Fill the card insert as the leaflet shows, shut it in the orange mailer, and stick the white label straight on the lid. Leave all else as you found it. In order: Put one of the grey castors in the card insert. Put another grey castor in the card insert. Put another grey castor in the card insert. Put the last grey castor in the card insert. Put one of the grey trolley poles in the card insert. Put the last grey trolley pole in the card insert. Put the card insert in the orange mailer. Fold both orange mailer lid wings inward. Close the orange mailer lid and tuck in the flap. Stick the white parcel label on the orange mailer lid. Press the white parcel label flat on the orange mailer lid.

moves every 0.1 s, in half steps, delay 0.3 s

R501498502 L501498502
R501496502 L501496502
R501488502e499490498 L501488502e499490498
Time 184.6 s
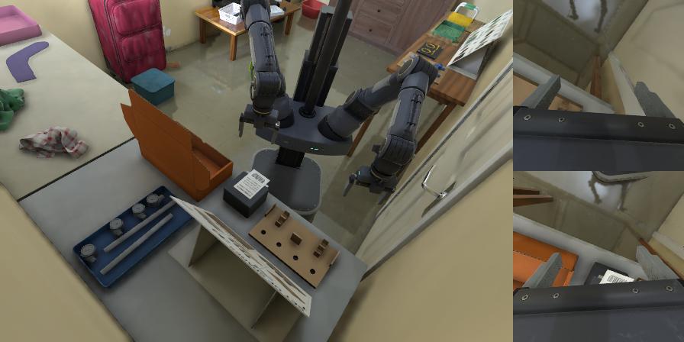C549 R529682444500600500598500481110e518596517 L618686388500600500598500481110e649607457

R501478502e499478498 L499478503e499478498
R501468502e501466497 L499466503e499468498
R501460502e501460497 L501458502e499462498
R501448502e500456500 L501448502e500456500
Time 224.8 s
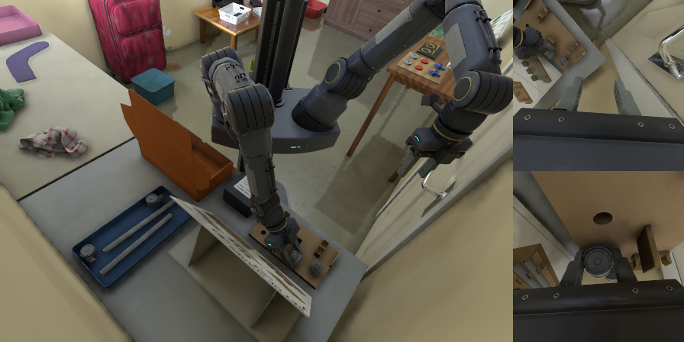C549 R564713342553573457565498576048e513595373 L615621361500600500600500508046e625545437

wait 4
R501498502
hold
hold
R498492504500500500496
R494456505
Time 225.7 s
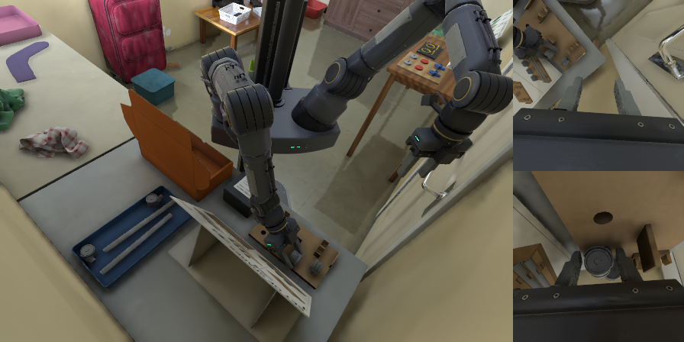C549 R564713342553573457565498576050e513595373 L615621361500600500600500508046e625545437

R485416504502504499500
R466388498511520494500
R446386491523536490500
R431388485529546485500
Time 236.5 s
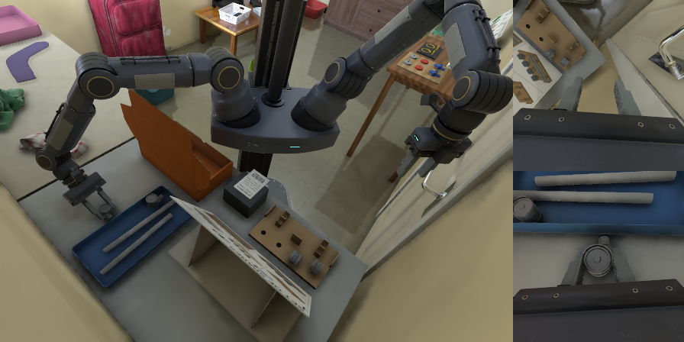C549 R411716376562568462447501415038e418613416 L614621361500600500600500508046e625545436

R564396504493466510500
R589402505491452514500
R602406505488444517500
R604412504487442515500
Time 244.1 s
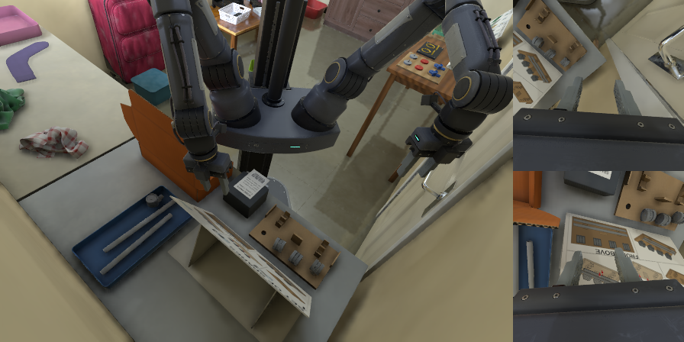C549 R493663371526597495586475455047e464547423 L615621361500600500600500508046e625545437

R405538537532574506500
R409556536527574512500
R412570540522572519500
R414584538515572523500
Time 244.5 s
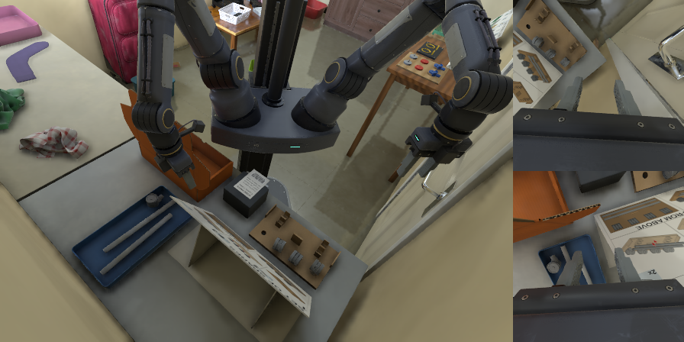C549 R472667378525597504550491414047e461548423 L615621361500600500600500508046e625545436

R415594540509572526500
R418598540501568527500
R425592537495558526500
R446582528495540519500
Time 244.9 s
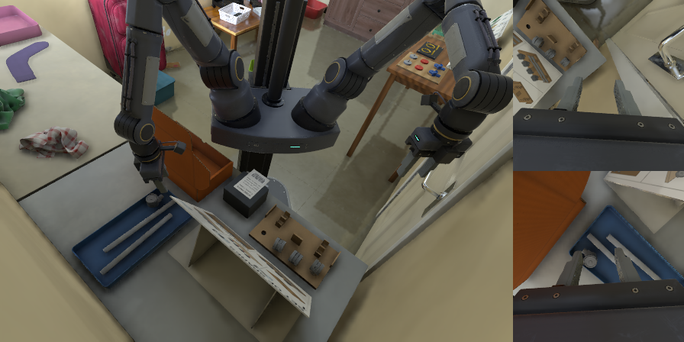C549 R454684385513599506499506400047e459555412 L615621361500600500600500508046e625545437

R473566513496520511500
R491540504496508505500
hold
hold
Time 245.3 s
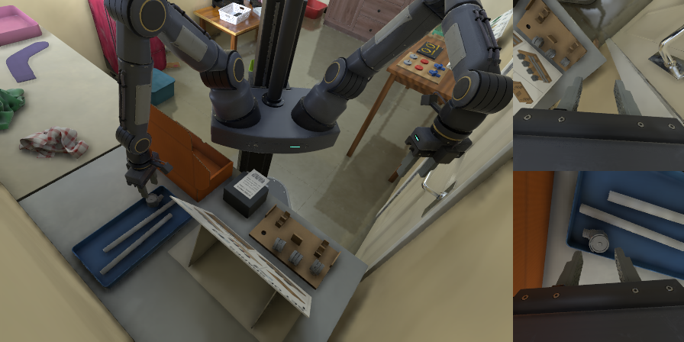C549 R442701390501600501469501405047e453566402 L614621361500600500600500508046e625545437

hold
hold
hold
hold
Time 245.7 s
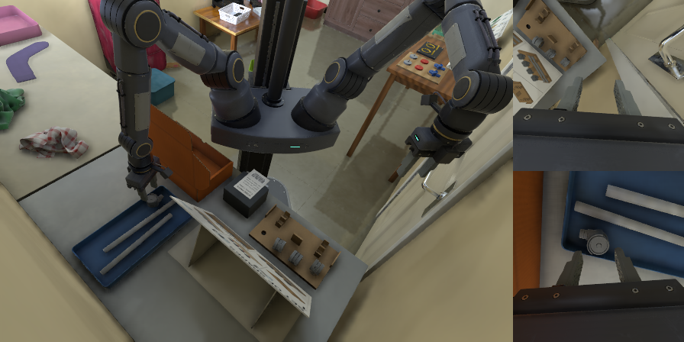C549 R442703390500600500468500405047e452567401 L615621361500600500600500508046e625545437

R502498503
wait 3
R501516502
R501532502500502500500
R501536502
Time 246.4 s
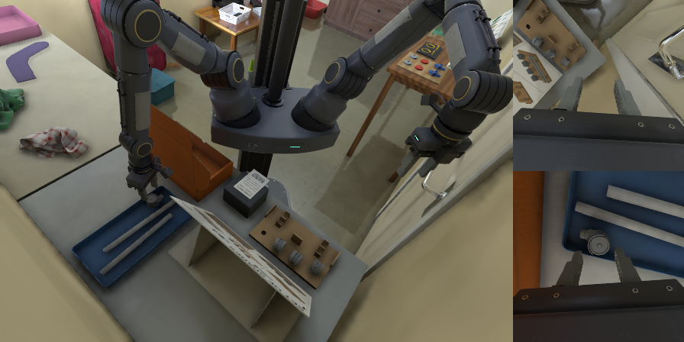C549 R442703390500600500468500405047e452567401 L614621361500600500600500508046e625545437

R500528500
R500526503
R500524503
R501516502
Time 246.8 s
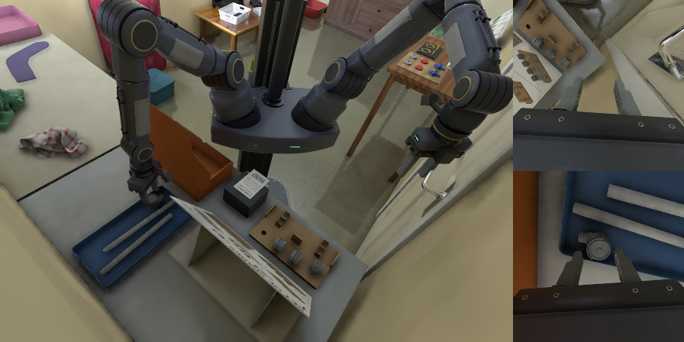C549 R443708390500600500467500405047e450573398 L614621361500600500600500508046e625545437

hold
hold
R501498502500500500460
R501498502500500500460
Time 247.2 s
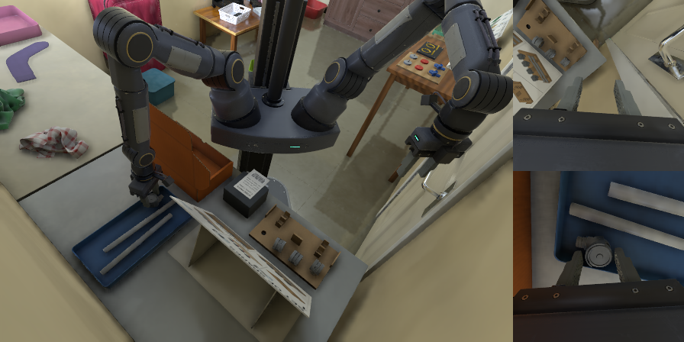C549 R442713390500600500467500405047e448576396 L614621361500600500600500508046e625545437

R501498502500500500460
hold
hold
R501498502500500500463
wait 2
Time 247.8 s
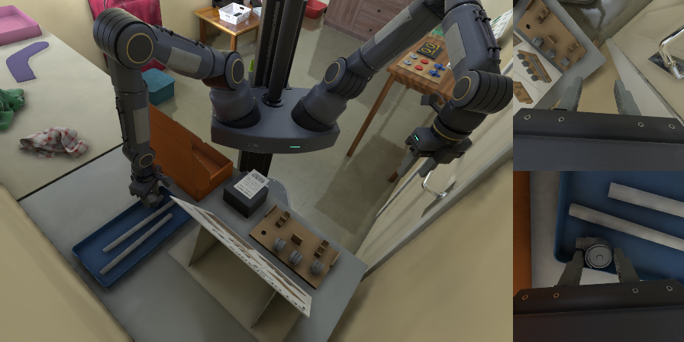C549 R442713390500600500467500405037e448576396 L614621361500600500600500508046e625545437

hold
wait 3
R494462505500496500500
R483428511500488500500
R453436528500466500500
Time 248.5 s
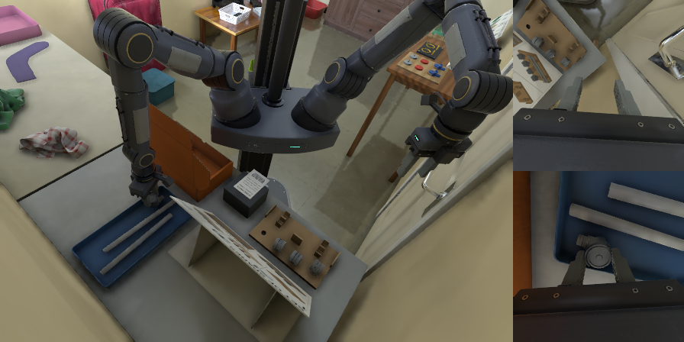C549 R443713390500600500467500405037e448576396 L614621361500600500600500508046e625545437

R421472545500442500500
R400496556500428500500e424506585
R398500558500428500500
R398498558500428500500
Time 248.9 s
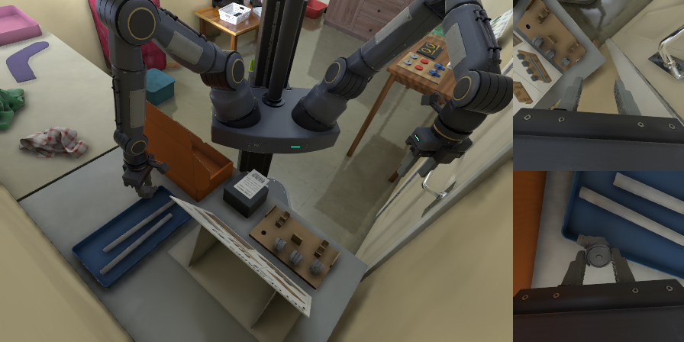C549 R433702395500600500490500401037e445567408 L615621361500600500600500508046e625545437

R403498554498430501500
R414502548498438501500
R432510539500450500500
R459526526500468500500
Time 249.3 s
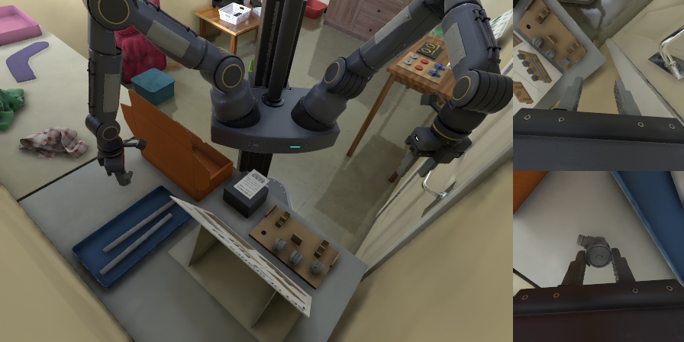C549 R412702405500600500540500409037e431570425 L614621361500600500600500508046e625545436

R481540515500482500500
R495548506
R498546501498498501517
R501530502
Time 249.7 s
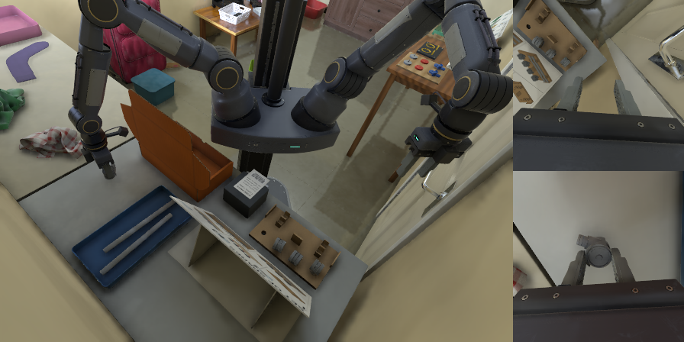C549 R402707411501600500562500422037e425577432 L614621361500600500600500508046e625545436

hold
hold
R503498500503498498500
R503500500513490487500
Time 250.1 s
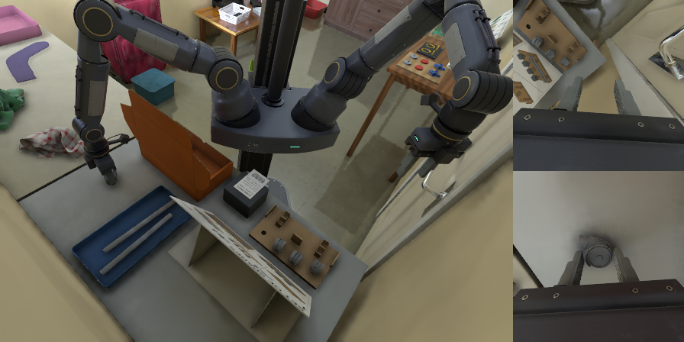C549 R401714411500600499563499422054e422582430 L614621361500600500600500508046e625545436

R504500502523478475500
R504500502533466467500
R505500504541456464500
R506500505544450469500
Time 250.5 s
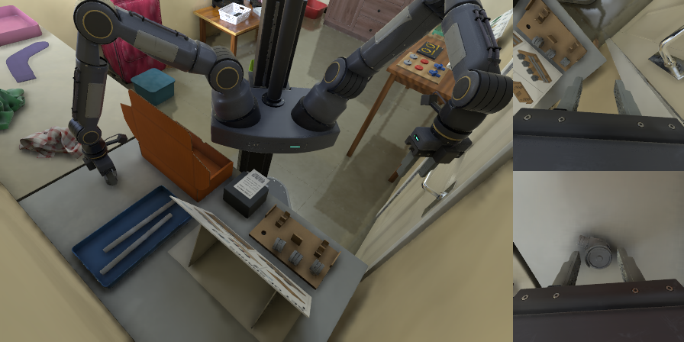C549 R402714411508599509569500427054e421585428 L614621361500600500600500508046e625545436

R504500509543446474500
R503502510543446480500
R502502509544444482500
R500502510546444488500
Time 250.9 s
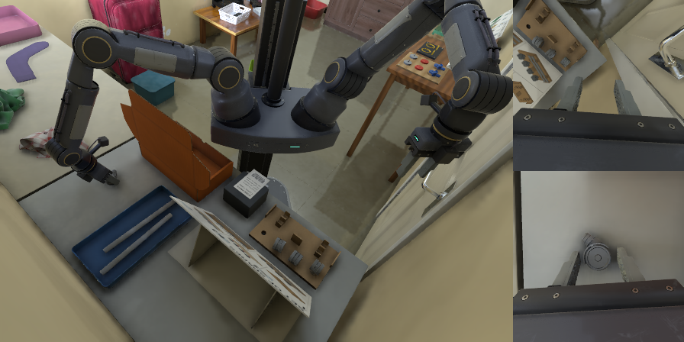C549 R402715412520588542589502455054e421597417 L614621361500600500600500508046e625545436

R500502510547446492500
R500502510548446496500
R497502510543452500500e538556444
R496500508532460503500
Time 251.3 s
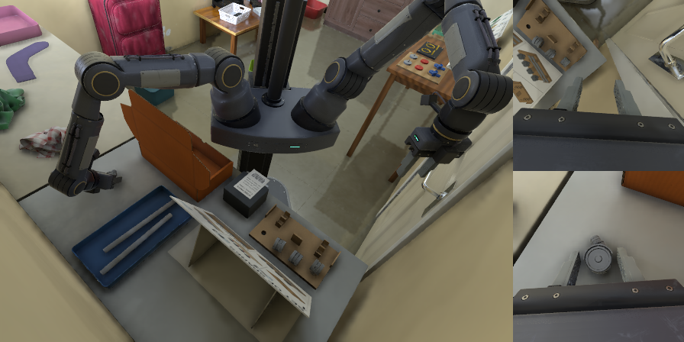C549 R402715413505568573600501493054e427609402 L614621361500600500600500508046e625545437

R498500507524470502500
R500498503514484502500
hold
hold
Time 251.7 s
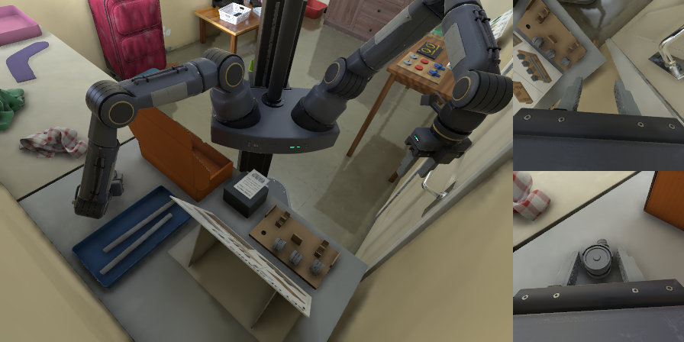C549 R401716414480548586597500522054e434618393 L614621361500600500600500508046e625545437

hold
hold
hold
R502500503
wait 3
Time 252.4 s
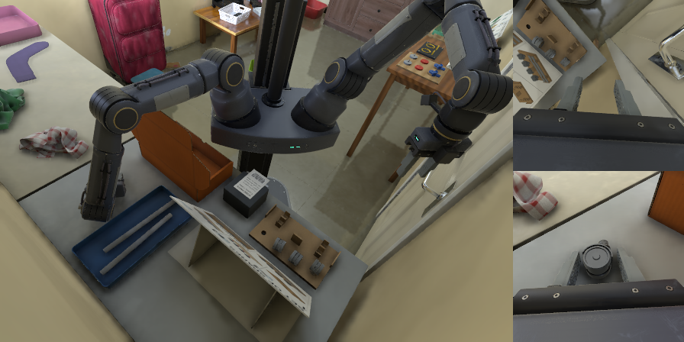C549 R401716414478546586597500524054e435619392 L614621361500600500600500508046e625545437

R500498503500498500500
R498496501500498500460
R498496501500498500460
R500498500500500500460
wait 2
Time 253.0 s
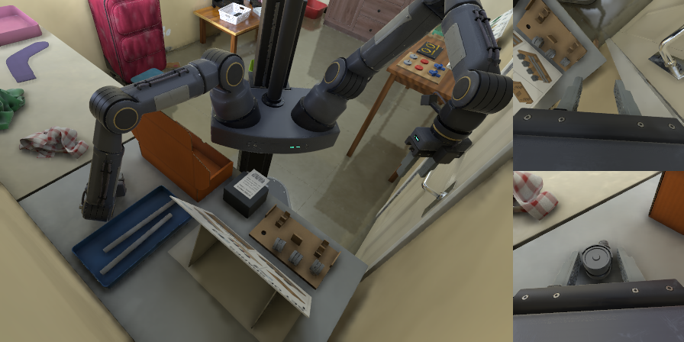C549 R401716415478545586597500525054e435619392 L614621361500600500600500508046e625545437

R502498503500500500461
R502492503
R504456499499498498500
R511416494496498498500
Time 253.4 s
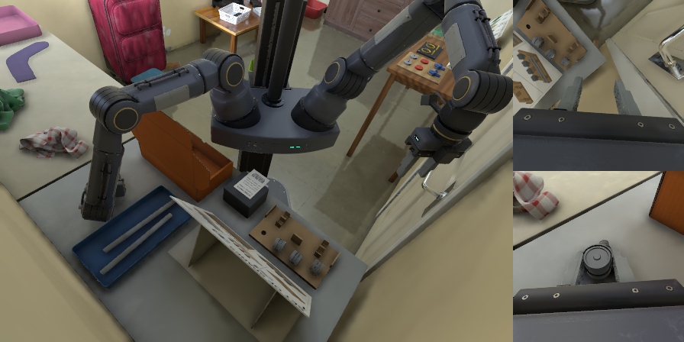C549 R401716414478545586597500525038e435619392 L614621361500600500600500508046e625545437

R535394481491494492500
R561398468486488485500
R578404458483486481500
R588406453480486477500e531382534
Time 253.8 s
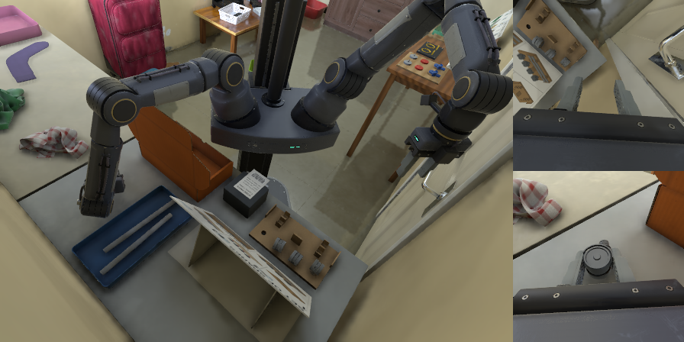C549 R403705414477547585596499527038e436603393 L614621361500600500600500508046e625545437

R589414452479488476500e527398542
R591418451477490477500
R600422446475492474500
R606428444474496472500
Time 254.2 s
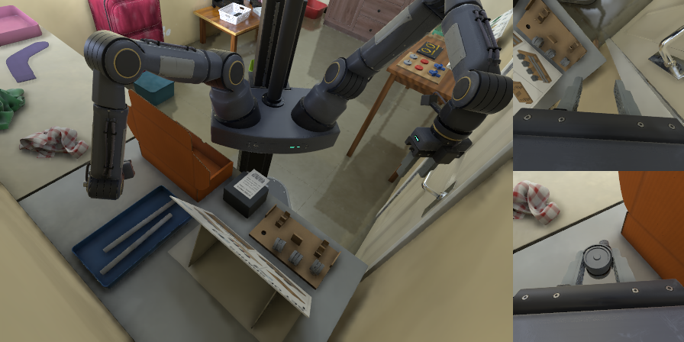C549 R419686405476561576592490537038e443579399 L615621361500600500600500508046e625545437

R608438443473498471500
R612446439471502469500
R618456437469504466500
R623464437466506463500
